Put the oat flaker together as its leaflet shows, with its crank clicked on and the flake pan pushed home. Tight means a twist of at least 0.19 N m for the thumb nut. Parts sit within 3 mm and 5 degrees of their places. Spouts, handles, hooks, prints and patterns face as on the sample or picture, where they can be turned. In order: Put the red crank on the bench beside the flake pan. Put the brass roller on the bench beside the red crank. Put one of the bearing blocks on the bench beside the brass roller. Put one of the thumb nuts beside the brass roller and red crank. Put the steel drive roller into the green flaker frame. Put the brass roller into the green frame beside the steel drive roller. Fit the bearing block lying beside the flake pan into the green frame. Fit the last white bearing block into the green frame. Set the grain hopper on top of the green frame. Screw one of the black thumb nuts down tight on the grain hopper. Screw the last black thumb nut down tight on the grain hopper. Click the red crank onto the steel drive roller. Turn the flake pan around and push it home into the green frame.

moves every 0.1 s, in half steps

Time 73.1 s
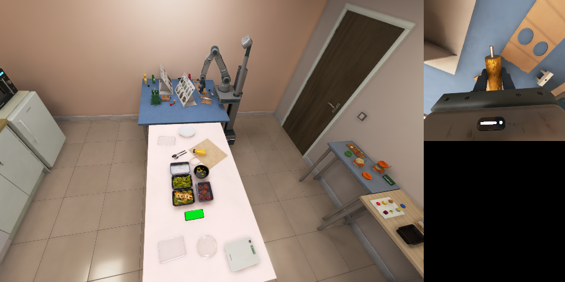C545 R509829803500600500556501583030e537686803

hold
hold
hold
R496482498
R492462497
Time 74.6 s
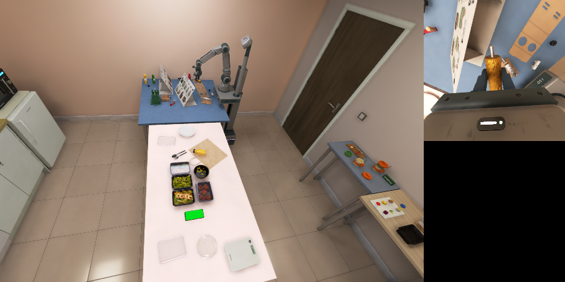C545 R490781796500600500562500578030e564675804

R407448464500512500500
R401460463500512500500
R399474463500512500500
R397488463500512500500
R399512463500512502500
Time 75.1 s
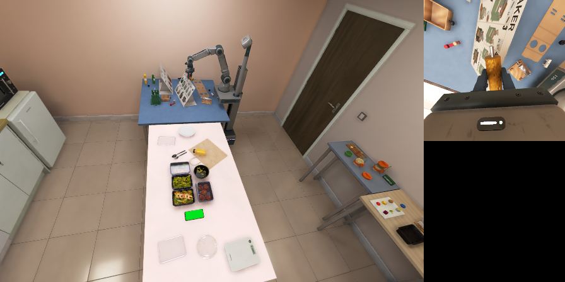C545 R465772786501600500570500571030e546682798

R405534464500510502500
R418560470500508502500
R432578475500508502500
R446594480500506502500
R455600483500506500500
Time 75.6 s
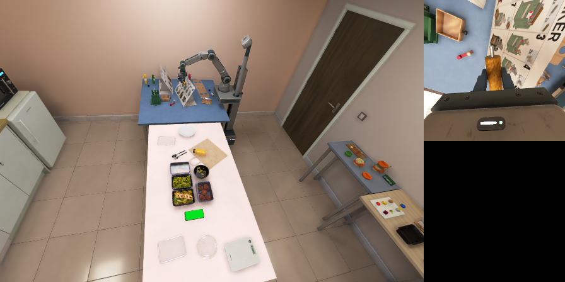C545 R446788779500600500576500565030e526696791

R459602485
R461602487500504502500
R461602487500504502500
R461602485500504502500
R461604485500504500500
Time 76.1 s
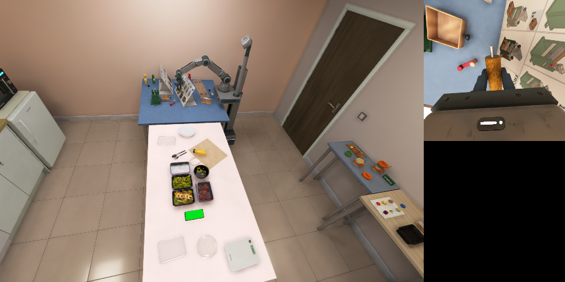C545 R436812775500600500578499562030e511713786

R463602486500504500500
R467598488500504502500
R471592490500504502500
R481582493
R490570497
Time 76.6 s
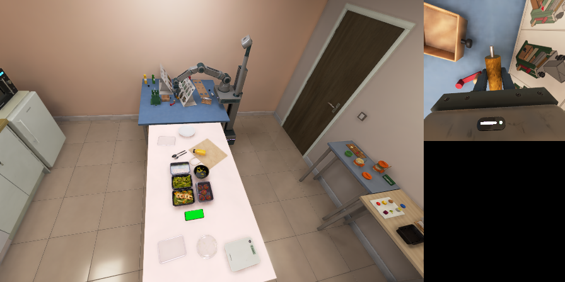C545 R427840772500600501580499559030e500734783

R496552500
R498538500
R500520500
hold
hold
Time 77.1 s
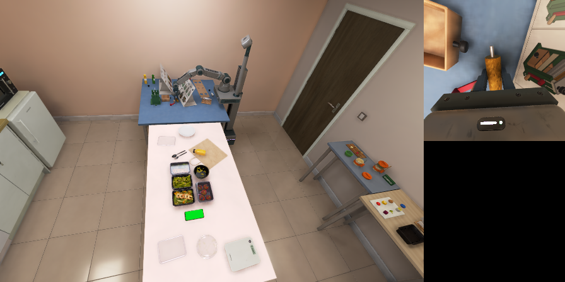C545 R426849771500600500581500559030e498740783

hold
R500498500
hold
R500500500
R500504500
R500506500
R500508500
R500508500
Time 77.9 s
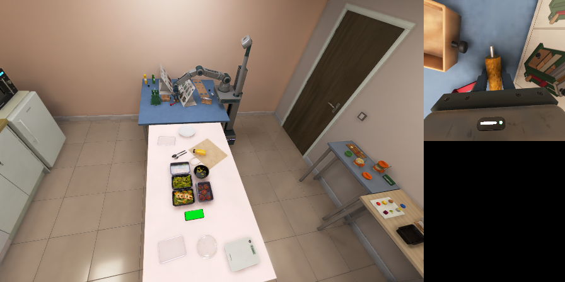C545 R426851771500600500580500559030e498742783

R502508500
R502506500
R502506500
R500498500
hold
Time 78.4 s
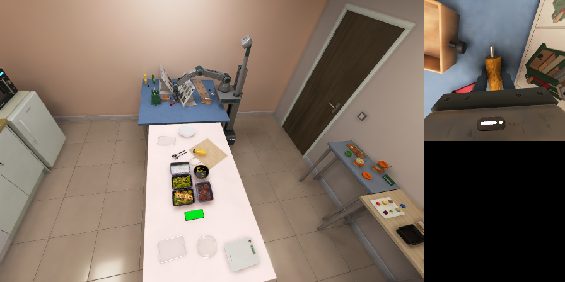C545 R426852771500600500581500559030e497743783

hold
hold
R500498502
hold
R500500502500500500516
hold
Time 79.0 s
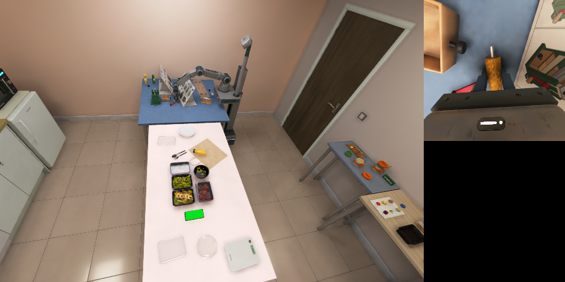C545 R426852771500600500581500559030e497742783

R502500500
hold
hold
hold
R500482500
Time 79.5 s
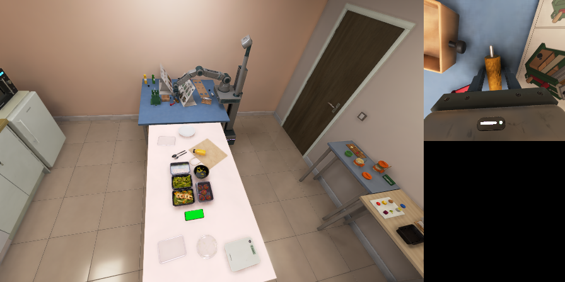C545 R427852771500600500580500559046e497742783

R500462500
R502436502
R508420505500498500500
R521404511500494498500
R533398514500490498500
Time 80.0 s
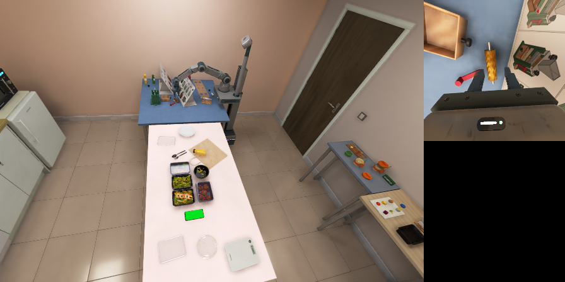C545 R429833773500600500579499562046e502730784

R539396515500490498500
R539398517502490496500
R539398517502488496500
R539398517502488496500
R539398517502488496500
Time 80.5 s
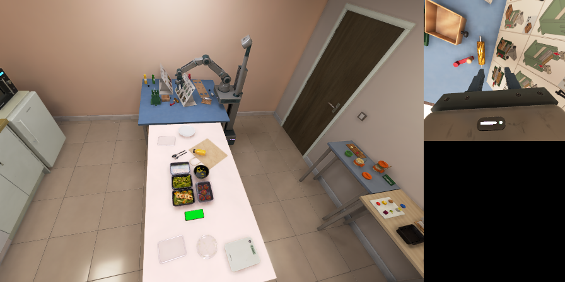C545 R438809777502600501573498569046e514709788

R537398518502490496500
R537400517500490496500
R541400517500488498500
R552406521502484496500
R562416526502482494500
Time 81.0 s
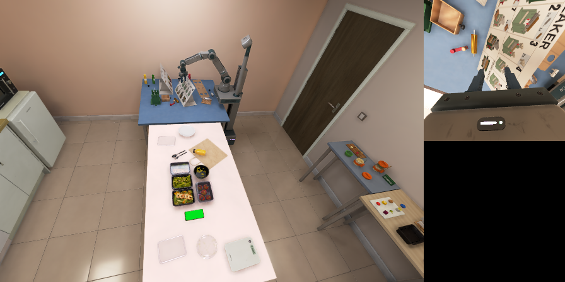C545 R449784781504600502564496576046e528693792

R576434533502478494500
R589454540500474494500
R597480541499472492500
R599502543501470490500
R599520541501470490500
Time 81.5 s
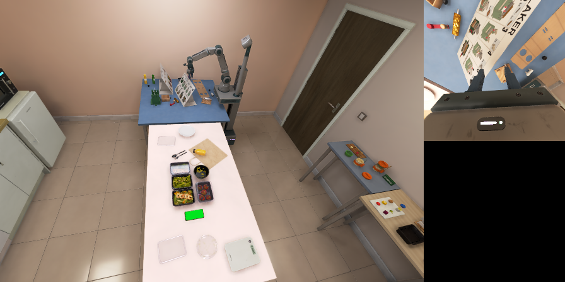C545 R474775792509599505542491590046e547681799

R599530541499470492500
R593544540499472492500
R585558536499476492500
R574574531499480492500
R564582528500482494500
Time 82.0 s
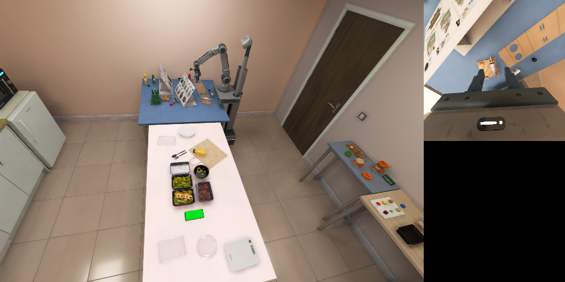C545 R496789801514599507521490597046e557677803

R550592523500484496500
R539598517500488496500
R531604514500490498500
R529604512500492498500
R527598510500492498500
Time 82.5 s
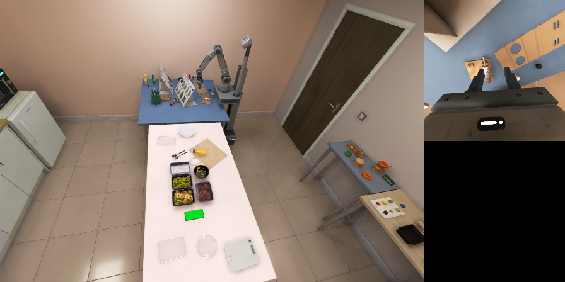C545 R505815806516598508511490599046e545682802

R523588510500494498500
R517566509
R510544505500496500500
R506520502
hold
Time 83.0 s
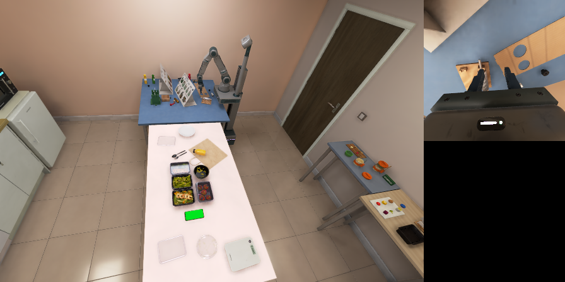C545 R509828807516598509507490599046e533689801

R500500500
hold
B499500500
B491500500
B477500500
B461500500
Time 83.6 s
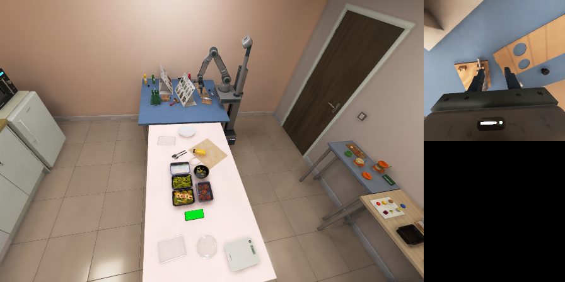C545 R511828808517598509507490599046e537689802

B449500500
B443500501
B444500501
B452500501
B465500500
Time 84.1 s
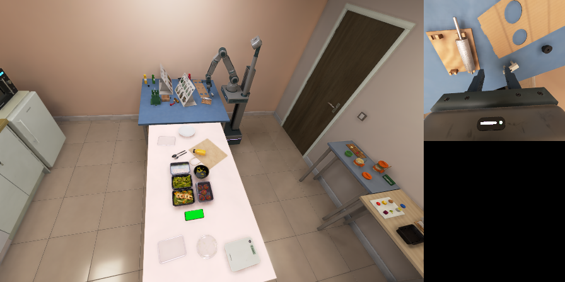C545 R539828814516598509507490599046e563689807

B482500500
hold
hold
hold
hold
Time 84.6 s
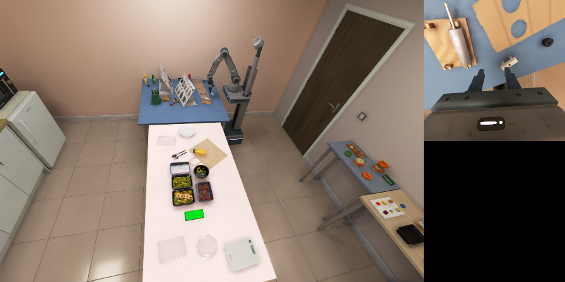C545 R542828815516598509507490599046e567689808

hold
hold
R502500504500494498503
R505500510500488496509
R507500516498480494500
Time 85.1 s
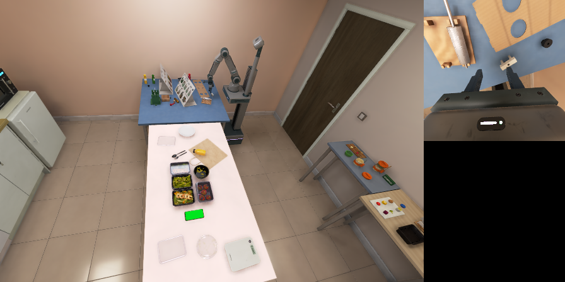C545 R543828816517598510503490599055e567689809

R509500521497474492508
R512500525497470490500
R512500527497466488507
R512500527495466488500
R514500527495466488506
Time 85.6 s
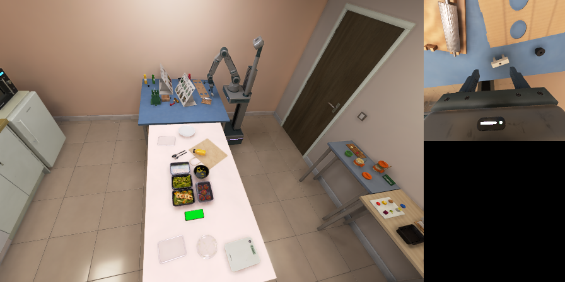C545 R546828822523597512476494597070e566689813

R514506527495468488500
R514516527495470488500
R513534521495478492500
R511548515498486496500
R509546509500494498500
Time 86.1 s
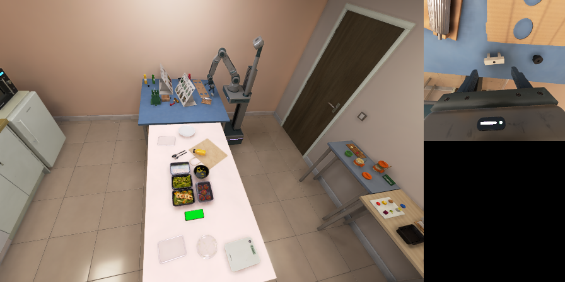C545 R549833827527595514455500589076e559694817

R504534504500498498503
R504518502
R502508502
hold
R500500500
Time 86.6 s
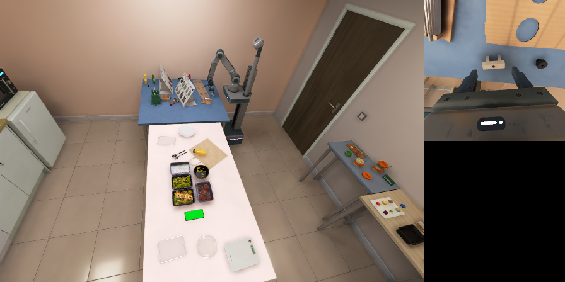C545 R550839828528595514454500589079e555698817

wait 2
R500510498
R500522498500500502500
R502532500
R504532502
R506528502
